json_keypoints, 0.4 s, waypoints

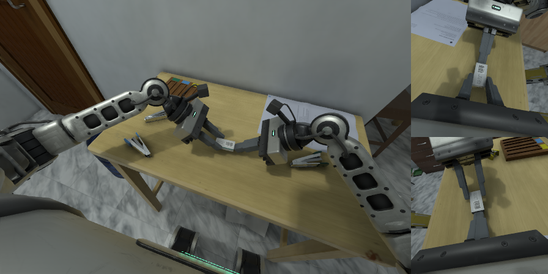R 392 11 29, -1 76 -65, 100 2 1, 0. L 390 73 38, 2 -76 -65, -100 -3 0, 28. Base. Head 18 52. Camera 111 23 421, 58 18 -79, 30 -95 0
{"right": {"points": [394.0, -80.0, 107.2, 382.4, 10.9, 29.1, 402.4, 11.4, 29.3]}, "left": {"points": [387.1, 164.6, 116.0, 366.2, 72.5, 38.2, 413.8, 74.0, 38.2]}, "base": [0.0, 0.0, 0.000], "head": [0.306, 0.913]}

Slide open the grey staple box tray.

{"right": {"points": [393.3, -74.9, 106.6, 379.6, 16.4, 29.0, 403.5, 17.0, 29.2]}, "left": {"points": [386.8, 163.1, 116.5, 366.4, 70.5, 39.4, 412.7, 71.9, 39.4]}}
